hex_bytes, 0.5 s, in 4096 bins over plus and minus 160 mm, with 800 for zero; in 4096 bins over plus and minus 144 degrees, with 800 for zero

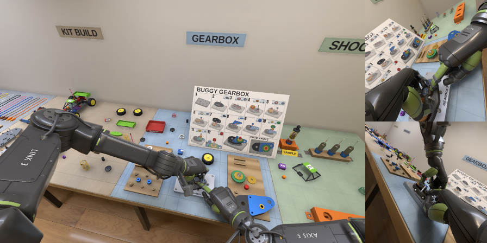R 102 624 269, -23 87 43, -39 -49 78, 0, tips 33 78 95, 29 113 120, 5 40 64, -10 38 59, -22 38 55. L 55 596 333, 7 100 3, -85 8 -52, 10, tips 18 -29 106, 18 -65 107, 6 -43 75, -10 -40 66, -21 -39 59. Base. Camera 628, 0 65 76, 100 0 0

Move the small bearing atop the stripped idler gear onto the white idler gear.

800800800800800800FFF8008008007FF7D38068008008008008008008008008007EA800805800800800E42800800800800800800800800800800800800800800800800800800
